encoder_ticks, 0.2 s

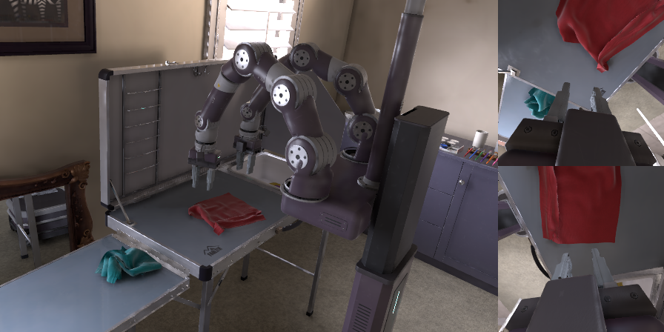R joints -12 29 32 88 0 31 -75, 454 -105 952, 0 0 -100, 100 -4 0, 38. L joints -8 31 25 94 0 30 -62, 455 134 959, 0 0 -100, -94 -35 0, 39. Torso joints 782. Base. Camera -389 1166 1580, 51 -78 -37, -81 -58 11
1910,2379,2409,3054,2046,2398,1190,38,1956,2402,2329,3122,2046,2386,1347,39,782,0,0,2048

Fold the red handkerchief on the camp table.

1910,2379,2408,3053,2046,2398,1190,38,1956,2402,2330,3123,2045,2385,1351,39,782,0,0,2048
